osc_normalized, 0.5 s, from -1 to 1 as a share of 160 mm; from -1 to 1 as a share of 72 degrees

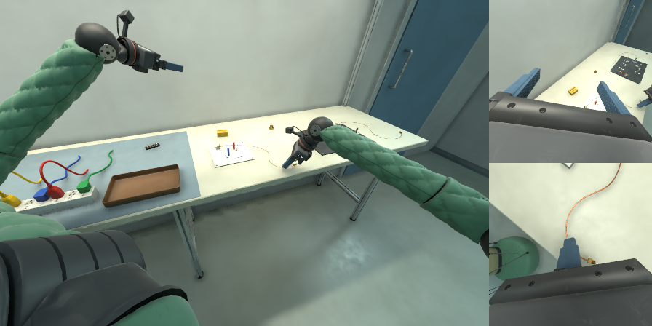R 745 250 22, -11 45 -88, 97 24 0, 0. L 581 676 397, 95 6 -31, -1 -98 -22, 110. Camera 132 56 497, 67 44 -60, 55 -83 0

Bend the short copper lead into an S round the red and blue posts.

[-0.251, -0.278, -0.003, 0.004, -0.002, -0.272, 1.00, 0.000, 0.000, 0.000, 0.000, 0.000, 0.000, -1.00]
